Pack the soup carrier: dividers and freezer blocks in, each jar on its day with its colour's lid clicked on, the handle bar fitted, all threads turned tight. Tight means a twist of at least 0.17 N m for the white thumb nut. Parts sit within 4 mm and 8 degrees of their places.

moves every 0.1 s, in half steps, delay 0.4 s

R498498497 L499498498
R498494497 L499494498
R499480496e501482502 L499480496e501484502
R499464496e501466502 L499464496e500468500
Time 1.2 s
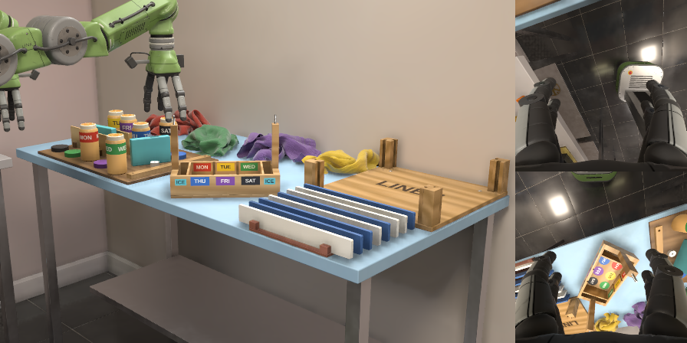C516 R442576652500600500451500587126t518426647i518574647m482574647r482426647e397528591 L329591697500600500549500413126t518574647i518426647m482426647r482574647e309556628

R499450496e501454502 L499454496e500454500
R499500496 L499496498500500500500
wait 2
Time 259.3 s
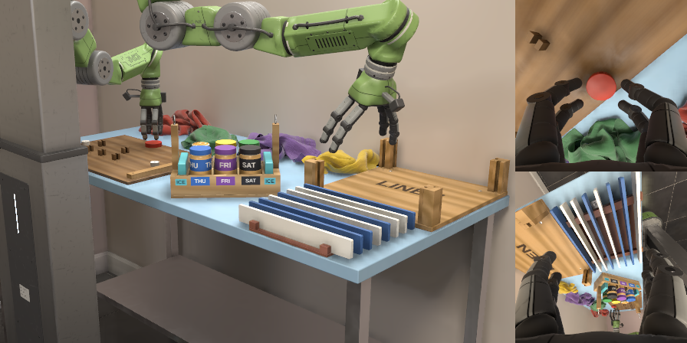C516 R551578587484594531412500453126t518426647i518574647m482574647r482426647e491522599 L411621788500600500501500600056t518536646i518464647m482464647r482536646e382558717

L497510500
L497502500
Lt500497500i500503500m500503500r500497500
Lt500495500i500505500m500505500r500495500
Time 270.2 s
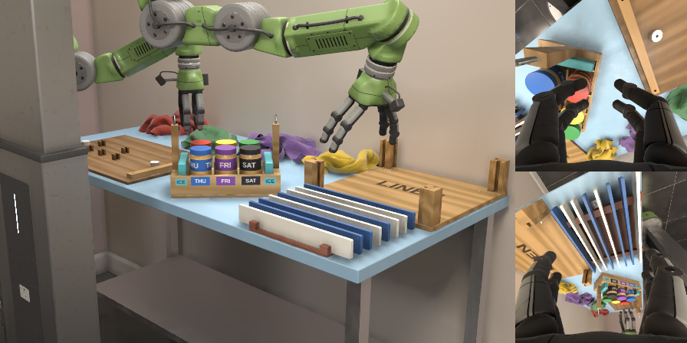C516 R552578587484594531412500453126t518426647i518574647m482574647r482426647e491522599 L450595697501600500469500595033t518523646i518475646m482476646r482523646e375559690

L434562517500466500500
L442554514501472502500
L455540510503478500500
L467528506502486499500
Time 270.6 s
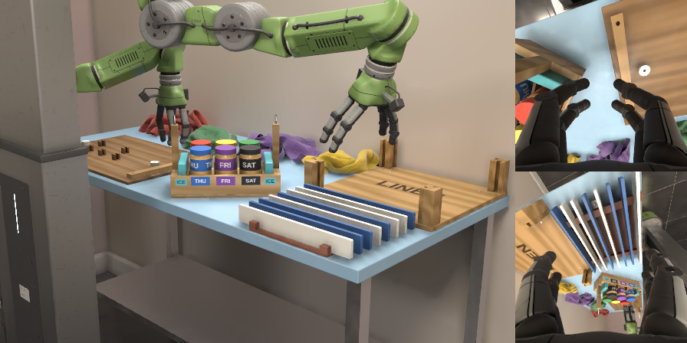C516 R551578587484594531412500453126t518426647i518574647m482574647r482426647e491522599 L435608703500600500445500583034t518525647i518475646m482475646r482525647e359562687

L483514504500492500500
L494504502500498500500
hold
hold
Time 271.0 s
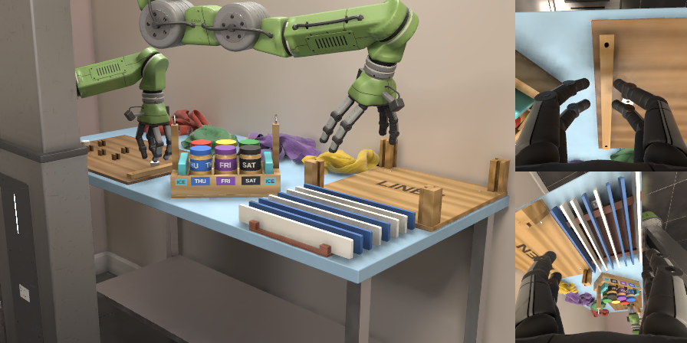C516 R551578587484594531412500453126t518426647i518574647m482574647r482426647e491522599 L425618706500600500430500572034t518525647i518475646m482475646r482525647e352562684

L498506501
L497516502
L497526502
L496530501
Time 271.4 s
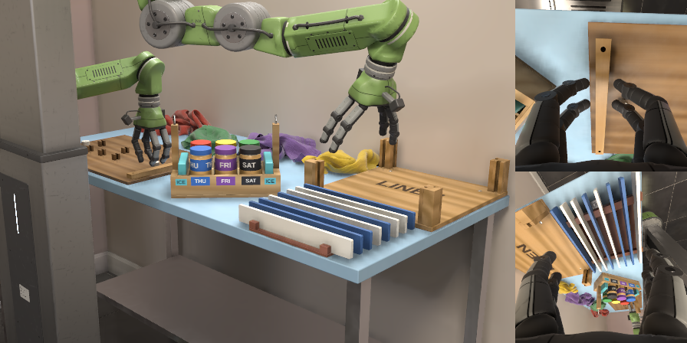C516 R552578587484594531412500453126t518426647i518574647m482574647r482426647e491522599 L423620706500600500428500569034t518525647i518475646m482475646r482525647e350561683

L498524501
L498516501
L497508500
hold
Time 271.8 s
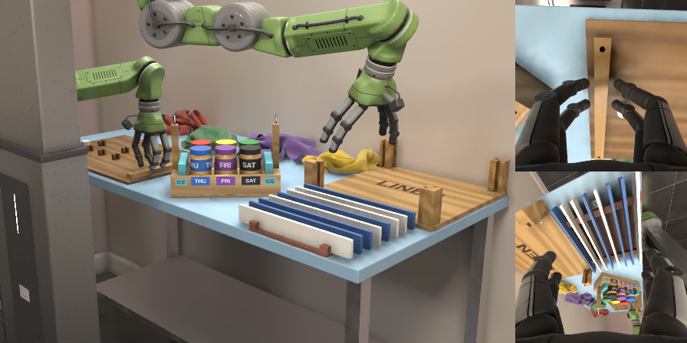C516 R551578587484594531412500453126t518426647i518574647m482574647r482426647e491522599 L423624706500600500428500570034t518525647i518475646m482475646r482525647e350561682

hold
Lt500497500i500502500m500502500r500497500
Lt500494500i500504500m500504500r500495500
Lm500505500r500495500
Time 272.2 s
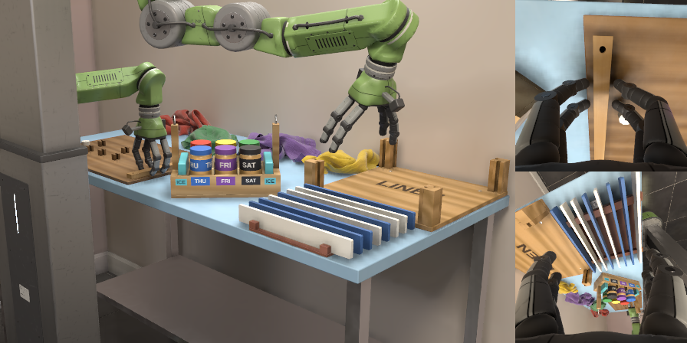C516 R551578587484594531412500453126t518426647i518574647m482574647r482426647e491522599 L423627706500600500428500570034t518525647i518475646m482475646r482526647e350562682

Lt500494500i500504500m500504500r500495500
Lt500494500i500504500m500505500r500495500
Lt500494500i500504500m500504500r500495500
Lt500499499i500504500m500505500r500495500
Lt500500499i500499500m500499500r500495500
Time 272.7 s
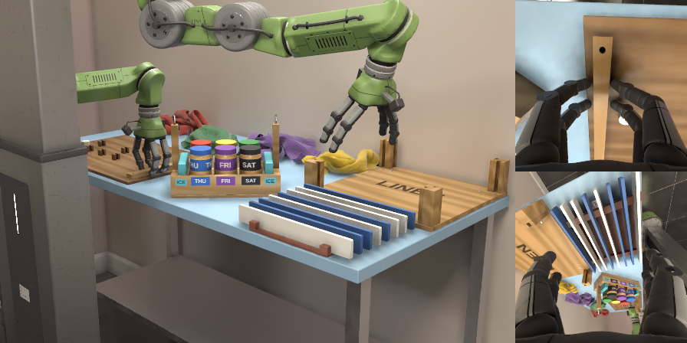C516 R551578587484594531412500453126t518426647i518574647m482574647r482426647e491522599 L423627706500600500428500570026t518520647i518478646m482479646r482522647e350562682

Lt500494498i500506498m500507498r500494498
L498502501t500486495i500515494m500516493r500484493
Lt500481492i500525489m500526488r500476488
Lt500481492i500527488m500528487r500475488
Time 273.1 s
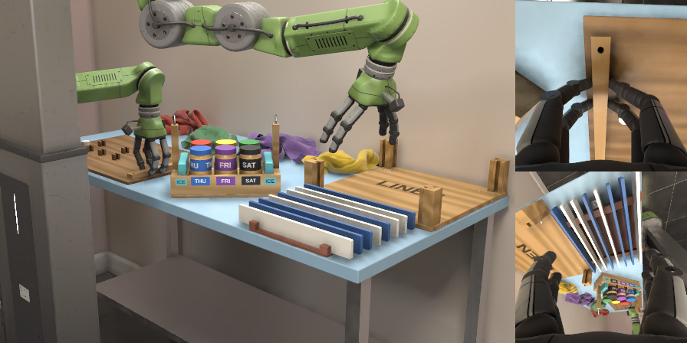C516 R551578587484594531412500453126t518426647i518574647m482574647r482426647e491522599 L423627706500600500428500570021t518518647i518481647m482481647r482518647e350562682

Lm500527488
hold
hold
L497486500
L499468498
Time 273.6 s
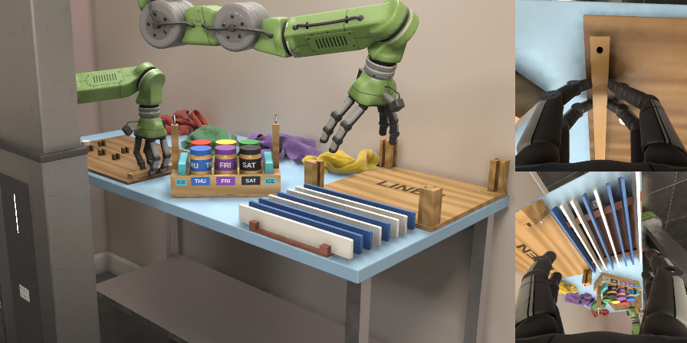C516 R551578587484594531412500453126t518426647i518574647m482574647r482426647e491522599 L423627706500600500428500570017t518514646i518481646m482482646r482515646e350562682

L505446497500504500500
L511430492500510500500
L524418483500516500500
L535412477500522500500
L544410472500526500500
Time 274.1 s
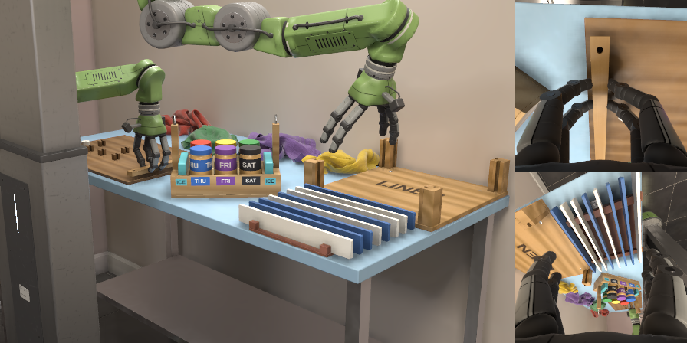C516 R551578587484594531412500453126t518426647i518574647m482574647r482426647e491522599 L423623706500600500428500570017t518514646i518481646m482482646r482515646e350561683

L549414465500530500500
L552418463498532501500
L554420462498532501500
L555424456500532500500
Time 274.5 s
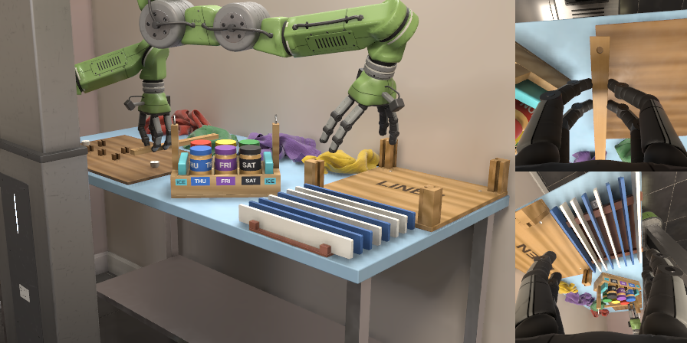C516 R551578587484594531412500453126t518426647i518574647m482574647r482426647e491522599 L428607703500600500436500577017t518514646i518481646m482482646r482515646e355561686

L557428452499532498500
L559434448499532498500
L557446445499532498500
L551466447499530498500
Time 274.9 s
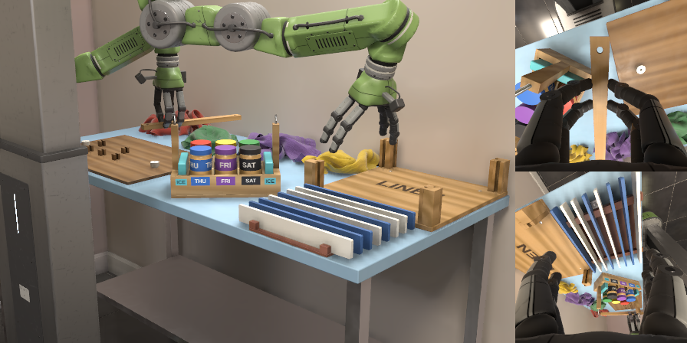C516 R552578587484594531412500453126t518426647i518574647m482574647r482426647e491522599 L441587694499600500459499591017t518514646i518481646m482482646r482515646e371550689

L543484450498526497500
L531498461498520497500
L519506472499514498500
L507504485500508497500
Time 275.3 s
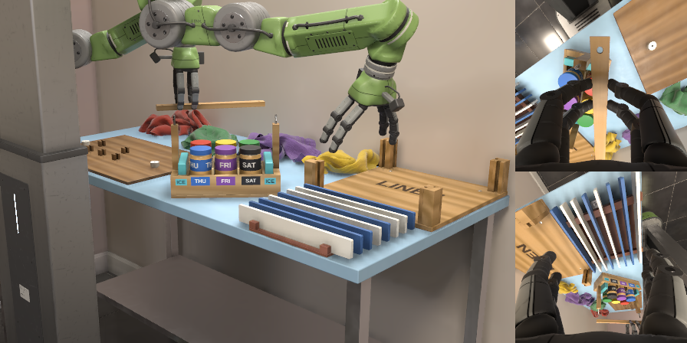C516 R551578587484594531412500453126t518426647i518574647m482574647r482426647e491522599 L453576684499600500479499598017t518514646i518481646m482482646r482515646e381541689

L499500496
hold
hold
L497508502500502500500
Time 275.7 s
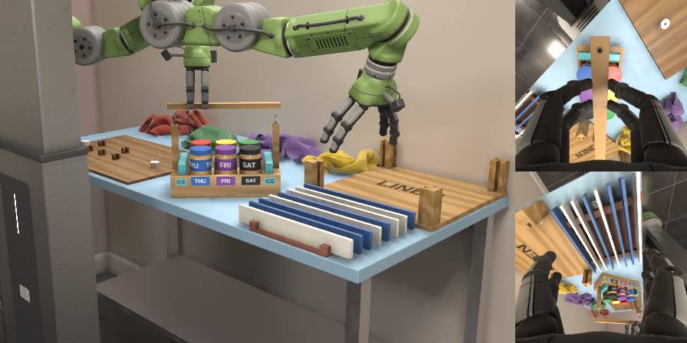C516 R552578587484594531412500453126t518426647i518574647m482574647r482426647e491522599 L461575675499600500495500600017t518514646i518481646m482482646r482515646e390540686

L495516503500504500500
L495514503
L497510502e499502498
L497506500e499496498
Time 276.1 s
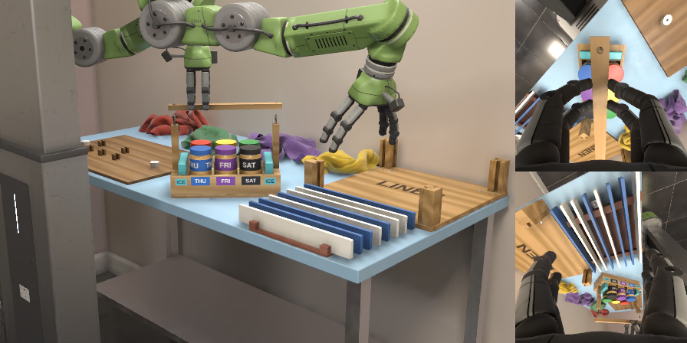C516 R551578587484594531412500453126t518426647i518574647m482574647r482426647e491522599 L461575675500600500496500600017t518514646i518481646m482482646r482515646e389540686

L496506501e499498498
Re502502499 L496506501e497498500
L497506500e499500498
Re502502499 L497506500e500498500
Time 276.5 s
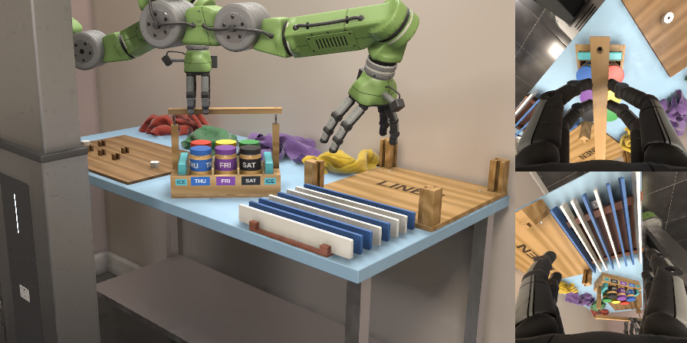C516 R552578587484594531412500453126t518426647i518574647m482574647r482426647e491522599 L461578675500600500498500600017t518514646i518481646m482482646r482515646e389542686

L497506500e500500500
Re502502499 L497504500e500498500
hold
hold
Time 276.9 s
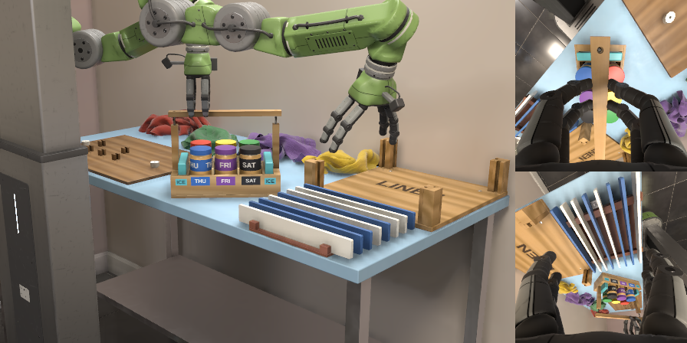C516 R551578587484594531412500453126t518426647i518574647m482574647r482426647e491522599 L461580675500600500498500600017t518514646i518482646m482482646r482515646e388541687

hold
L496508501
L496518501
L497520500
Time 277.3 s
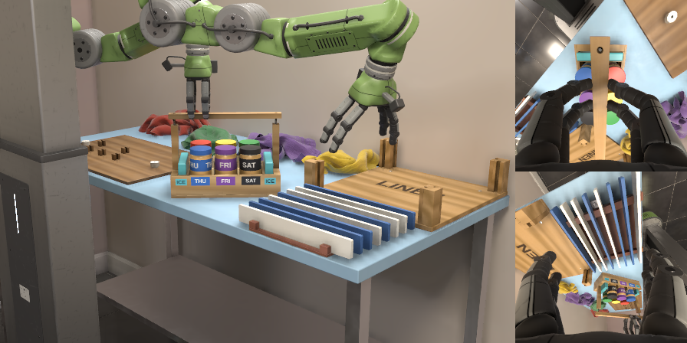C516 R552578587484594531412500453126t518426647i518574647m482574647r482426647e491522599 L461581675500600500498500600017t518514646i518482646m482482646r482515646e388541687

L498514501
hold
L497502500
hold
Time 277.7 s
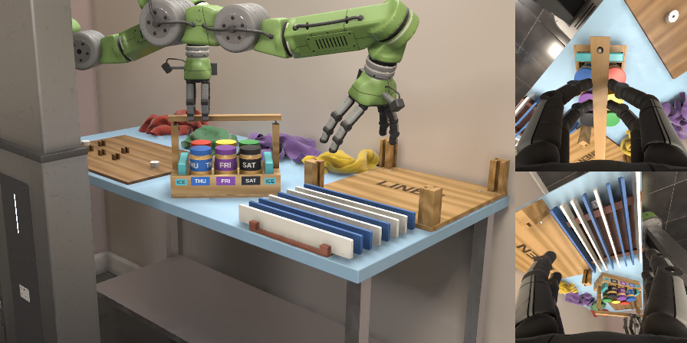C516 R551578587484594531412500453126t518426647i518574647m482574647r482426647e491522599 L460584675500600500498500600017t518514646i518482646m482482646r482515646e387543687

hold
L496500501500502500500t500487495i500520492m500520492r500481492
Lt500496499i500507498m500507498r500493498
Lt500501500i500499500m500499500r500501500
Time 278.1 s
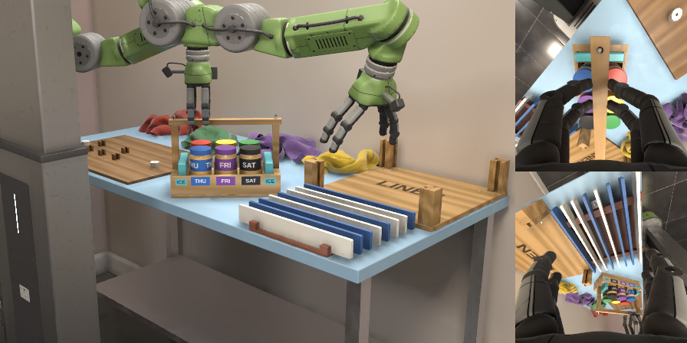C516 R551578587484594531412500453126t518426647i518574647m482574647r482426647e491522599 L461585675500600500498500600017t518514646i518482646m482482646r482515646e387544687

Lt500501500m500499500r500501500
Lt500502500i500498500m500499500r500502500
Lt500502500i500498500m500498500r500502500
Lt500506500i500495500m500495500r500505500
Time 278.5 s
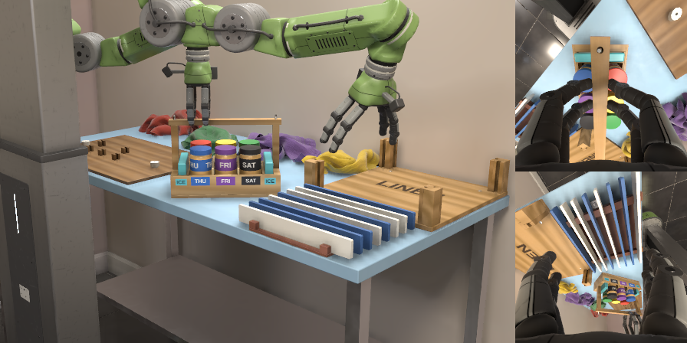C516 R552578587484594531412500453126t518426647i518574647m482574647r482426647e491522599 L460585675500600500498500600021t518516647i518480646m482480646r482517646e387544687

Lr500505500
Li500498500m500497500
Li500501500m500501500
Lt500501500m500501500
hold
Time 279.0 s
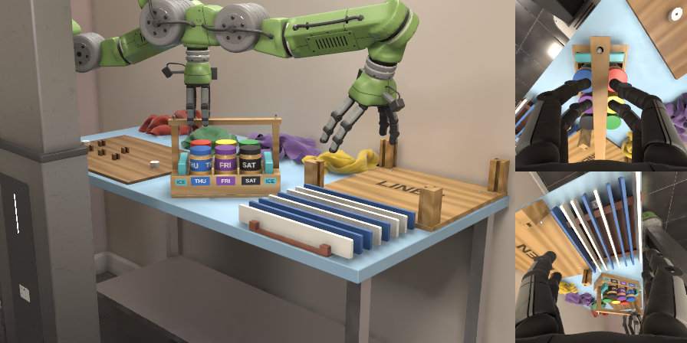C516 R552578587484594531412500453126t518426647i518574647m482574647r482426647e491522599 L460586675500600500498500600030t518521647i518476646m482477647r482521646e387544687

hold
L497484500
L498466501
L495456503500498500500
L493452510t500503500i500497501m500497500r500503500
L483462522500496500500r500504500
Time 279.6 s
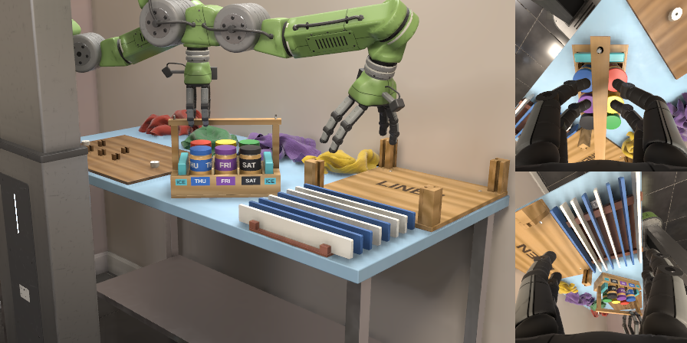C516 R552578587484594531412500453126t518426647i518574647m482574647r482426647e491522599 L460585675500600500498500600031t518523647i518477646m482477647r482523647e387544687

L478480535500492500500i500497500m500497500
L468504552500486500500
L460526565500482500500
L452546571500480500500
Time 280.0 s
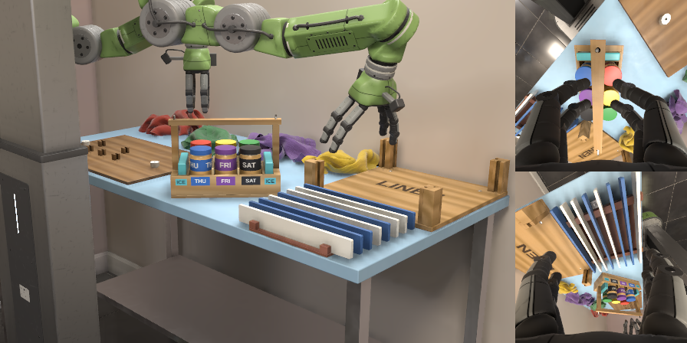C516 R552578587484594531412500453126t518426647i518574647m482574647r482426647e491522599 L460576677500600500497500600033t518525647i518476647m482476647r482524647e387539687

L449560570500478500500
L448568569501478502500
L449572566501478502500
L451574562502478499500
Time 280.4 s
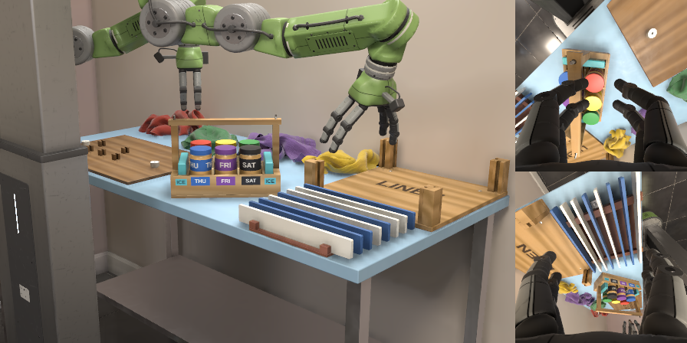C516 R551578587484594531412500453126t518426647i518574647m482574647r482426647e491522599 L451580691500600499484501599037t518526647i518474646m482474647r482527647e378542689

L451574562502478499500
L451576562503478500500
L452576561501478502500
L456568556502480499500
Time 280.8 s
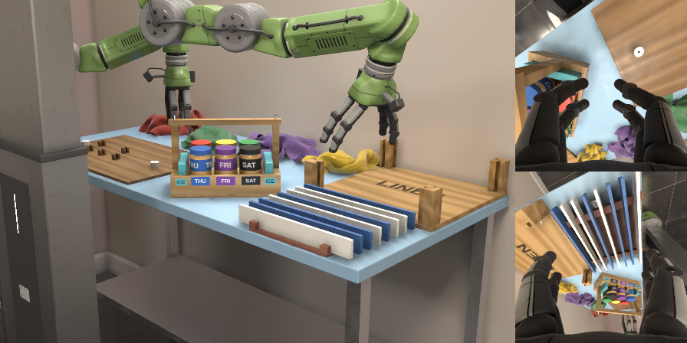C516 R551578587484594531412500453126t518426647i518574647m482574647r482426647e491522599 L441596705500600499468501595037t518526647i518474646m482474647r482527647e368550689

L460560548502484499500
L469544536502488499500
L479530525503490500500
L489514513
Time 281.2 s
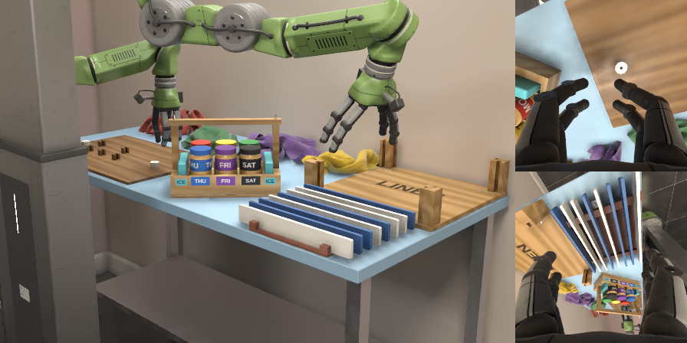C516 R551578587484594531412500453126t518426647i518574647m482574647r482426647e491522599 L431612718500600499453501588037t518526647i518473646m482474647r482527647e362555685

L495504503
hold
hold
R497494500 L497504500
